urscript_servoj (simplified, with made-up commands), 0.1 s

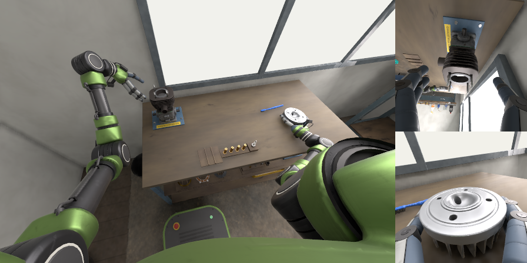R joints 66 29 53 84 -85 1, 536 -736 27, 92 -34 -18, -35 -93 -4, 126, tips 0 -71 147, 12 74 146, -12 73 146. L joints 4 48 84 29 -88 -160, 737 134 248, 0 -57 -82, 100 1 -1, 120, tips 0 69 145, 12 -68 147, -12 -67 147. Torso joints 514. Base. Camera 105 -18 709, 56 -12 -82, -22 -98 0
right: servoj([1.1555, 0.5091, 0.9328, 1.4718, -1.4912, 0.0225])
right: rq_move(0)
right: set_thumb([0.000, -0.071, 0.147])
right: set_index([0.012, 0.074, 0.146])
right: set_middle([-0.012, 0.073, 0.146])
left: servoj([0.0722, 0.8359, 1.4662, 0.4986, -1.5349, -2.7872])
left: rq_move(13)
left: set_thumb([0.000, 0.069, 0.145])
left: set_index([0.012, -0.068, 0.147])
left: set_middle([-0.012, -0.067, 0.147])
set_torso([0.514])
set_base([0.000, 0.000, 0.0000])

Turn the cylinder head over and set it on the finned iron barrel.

right: servoj([1.1560, 0.4945, 1.0122, 1.4681, -1.4986, 0.0841])
right: rq_move(29)
right: set_thumb([0.000, -0.037, 0.152])
right: set_index([0.012, 0.047, 0.152])
right: set_middle([-0.012, 0.040, 0.152])
left: servoj([0.0739, 0.8345, 1.4693, 0.5004, -1.5361, -2.7874])
left: rq_move(12)
set_base([0.000, 0.000, 0.0001])
